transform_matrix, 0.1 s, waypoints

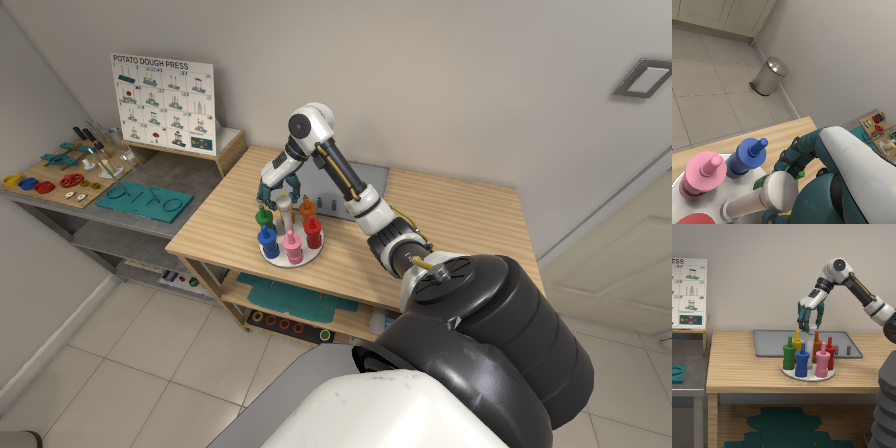R 481 -288 173, 0 0 -100, 41 91 0, 39, tips 15 20 124, 24 73 126, 6 73 126, -10 40 66, -22 39 59. Base. Head -44 50. Camera 52 -59 648, 45 -45 -77, -70 -72 1
matrix: -0.912 0.410 0.002 0.481 0.410 0.912 -0.005 -0.288 -0.004 -0.004 -1.000 0.173; gripper: 0.039; thumb: 0.015 0.020 0.124; index: 0.024 0.073 0.126; middle: 0.006 0.073 0.126; ring: -0.010 0.040 0.066; little: -0.022 0.039 0.059
base: 0.000 0.000 0.000
head: -0.771 0.868

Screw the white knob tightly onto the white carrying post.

matrix: -0.979 0.203 0.000 0.484 0.203 0.979 0.009 -0.287 0.002 0.009 -1.000 0.174; gripper: 0.035; thumb: 0.015 0.018 0.124; index: 0.024 0.068 0.126; middle: 0.006 0.068 0.126; ring: -0.010 0.041 0.065; little: -0.021 0.039 0.060
head: -0.761 0.861
